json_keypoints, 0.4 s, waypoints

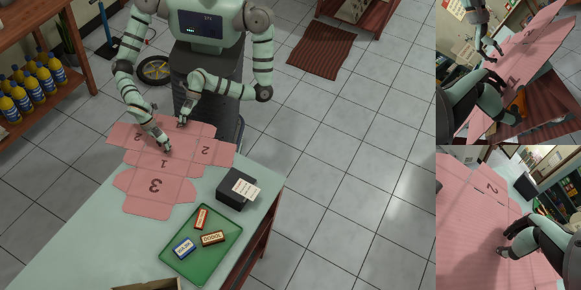R 550 -46 824, 0 0 -100, 46 89 0, 26, tips 13 20 104, 18 58 106, 4 59 105. L 381 -3 797, 16 -3 -99, -98 13 -16, 28, tips 13 -11 91, 13 -68 91, 5 -37 63. Base. Camera 1463 382 2180, -58 -13 -80, -23 97 2
{"right": {"points": [550.1, -46.0, 943.8, 539.4, -65.8, 823.8, 560.5, -25.4, 823.9], "thumb": [12.7, 20.3, 104.3], "index": [17.6, 58.3, 105.5], "middle": [3.5, 58.6, 105.0]}, "left": {"points": [362.4, -0.1, 915.6, 357.7, -0.1, 793.3, 404.8, -6.4, 801.0], "thumb": [12.7, -11.3, 90.5], "index": [13.0, -67.5, 91.2], "middle": [5.0, -36.5, 62.9]}, "base": [0.0, 0.0, 0.000]}

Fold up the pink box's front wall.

{"right": {"points": [549.7, -46.1, 929.7, 539.0, -66.0, 809.7, 560.2, -25.5, 809.7], "thumb": [12.8, 19.9, 104.4], "index": [17.8, 58.0, 104.9], "middle": [3.5, 58.8, 105.0]}, "left": {"points": [361.7, 0.2, 915.8, 357.1, 0.0, 793.4, 404.5, -6.3, 801.2], "thumb": [12.6, -11.3, 90.5], "index": [12.9, -67.7, 91.3], "middle": [5.0, -37.2, 62.4]}, "base": [-0.1, 0.0, 0.000]}
